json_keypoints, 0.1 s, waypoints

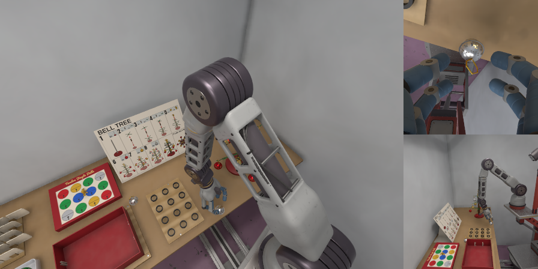R 516 -49 84, -37 -7 -92, 18 -98 0, 46, tips 18 -31 146, 18 31 146, -18 31 146, -18 -31 147. Base. Camera 360 223 939, 43 -46 -78, -73 -68 0
{"arm": {"points": [560.5, -40.1, 194.8, 509.7, -16.2, 83.7, 521.6, -81.1, 83.9], "thumb": [18.3, -31.0, 146.5], "index": [18.4, 31.0, 146.4], "middle": [-18.4, 31.0, 146.1], "ring": [-18.4, -31.0, 146.6]}, "base": [0.0, 0.0, 0.000]}

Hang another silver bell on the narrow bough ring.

{"arm": {"points": [560.1, -41.1, 184.8, 509.4, -17.4, 73.7, 521.3, -81.9, 73.9], "thumb": [18.3, -30.7, 146.5], "index": [18.4, 30.3, 146.4], "middle": [-18.4, 31.2, 146.1], "ring": [-18.4, -31.4, 146.6]}, "base": [-0.6, 0.1, 0.000]}
